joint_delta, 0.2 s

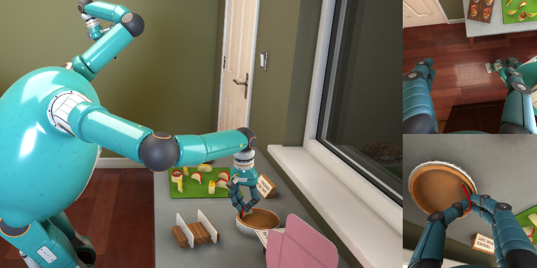R joints 69 80 -47 91 87 -77 -97, 551 -391 55, 14 8 -99, -55 84 -1, 1, tips 0 -9 146, 12 8 147, -12 8 147. L joints 152 24 67 118 52 115 126, 244 429 416, 35 -14 -93, -38 -92 0, 126, tips 0 75 145, 12 -74 147, -12 -74 147. Torso joints 410. Base. Camera 15 -1357 634, 35 89 -30, 94 -35 5

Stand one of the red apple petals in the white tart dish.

R500500500500500500500501t500498500i500502500m500502500 B500500500
